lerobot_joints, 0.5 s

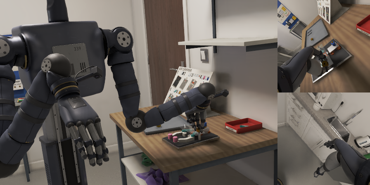R joints 27 13 -25 130 8 -115 30, 469 -133 262, 0 0 -100, 100 0 0, 96, tips 15 -12 123, 21 106 124, 4 106 125, -13 107 122, -28 104 102. L joints 11 -2 55 106 -51 -115 88, 209 530 72, 0 0 -100, 95 -30 0, 17, tips 16 -30 124, 23 -60 126, 6 -62 125, -10 -43 56, -22 -42 51. Torso joints 795. Base. Camera 1059 -403 524, -79 57 -20, 60 80 -9
{"right_j1.pos": 27.0, "right_j2.pos": 13.2, "right_j3.pos": -24.7, "right_j4.pos": 130.1, "right_j5.pos": 8.3, "right_j6.pos": -115.2, "right_j7.pos": 30.3, "right_grip.pos": 100, "right_thumb_x.pos": 15.0, "right_thumb_y.pos": -11.9, "right_thumb_z.pos": 123.1, "right_index_x.pos": 21.1, "right_index_y.pos": 105.6, "right_index_z.pos": 124.2, "right_middle_x.pos": 3.9, "right_middle_y.pos": 106.2, "right_middle_z.pos": 125.3, "right_ring_x.pos": -12.5, "right_ring_y.pos": 106.7, "right_ring_z.pos": 121.6, "right_little_x.pos": -28.1, "right_little_y.pos": 104.3, "right_little_z.pos": 102.2, "left_j1.pos": 11.3, "left_j2.pos": -1.7, "left_j3.pos": 55.3, "left_j4.pos": 106.4, "left_j5.pos": -51.0, "left_j6.pos": -114.5, "left_j7.pos": 87.6, "left_grip.pos": 17, "left_thumb_x.pos": 15.7, "left_thumb_y.pos": -29.5, "left_thumb_z.pos": 124.4, "left_index_x.pos": 23.4, "left_index_y.pos": -60.2, "left_index_z.pos": 125.7, "left_middle_x.pos": 5.8, "left_middle_y.pos": -62.1, "left_middle_z.pos": 125.2, "left_ring_x.pos": -10.3, "left_ring_y.pos": -43.2, "left_ring_z.pos": 56.0, "left_little_x.pos": -22.0, "left_little_y.pos": -41.6, "left_little_z.pos": 51.1, "t1.pos": 794.8, "forward.pos": 0.0, "left.pos": 0.0, "turn_left.pos": 0.0}

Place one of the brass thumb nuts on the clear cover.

{"right_j1.pos": 26.8, "right_j2.pos": 13.2, "right_j3.pos": -24.7, "right_j4.pos": 130.3, "right_j5.pos": 8.3, "right_j6.pos": -115.1, "right_j7.pos": 30.4, "right_grip.pos": 100, "right_thumb_x.pos": 14.9, "right_thumb_y.pos": -11.9, "right_thumb_z.pos": 123.1, "right_index_x.pos": 21.1, "right_index_y.pos": 105.6, "right_index_z.pos": 124.3, "right_middle_x.pos": 3.9, "right_middle_y.pos": 106.2, "right_middle_z.pos": 125.3, "right_ring_x.pos": -12.6, "right_ring_y.pos": 106.7, "right_ring_z.pos": 121.6, "right_little_x.pos": -28.2, "right_little_y.pos": 104.3, "right_little_z.pos": 102.2, "left_j1.pos": 8.0, "left_j2.pos": -1.6, "left_j3.pos": 53.1, "left_j4.pos": 108.1, "left_j5.pos": -47.9, "left_j6.pos": -113.5, "left_j7.pos": 85.7, "left_grip.pos": 2, "left_thumb_x.pos": 17.7, "left_thumb_y.pos": -48.6, "left_thumb_z.pos": 118.5, "left_index_x.pos": 21.4, "left_index_y.pos": -49.3, "left_index_z.pos": 121.8, "left_middle_x.pos": 5.4, "left_middle_y.pos": -52.9, "left_middle_z.pos": 121.6, "left_ring_x.pos": -10.7, "left_ring_y.pos": -42.8, "left_ring_z.pos": 55.6, "left_little_x.pos": -21.6, "left_little_y.pos": -41.6, "left_little_z.pos": 51.1, "t1.pos": 795.7, "forward.pos": 0.1, "left.pos": 0.2, "turn_left.pos": 0.0}
